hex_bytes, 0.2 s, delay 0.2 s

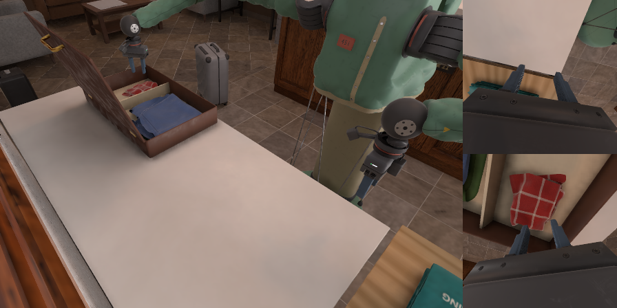R -451 627 1308, -3 100 -2, -99 -3 11, 43. L 362 546 483, -5 100 -5, 73 7 68, 59. Base. Camera 736, 1 67 74, 100 -1 0

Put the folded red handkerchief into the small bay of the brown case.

7E38218398008009899CA80080080080080080077C800800800
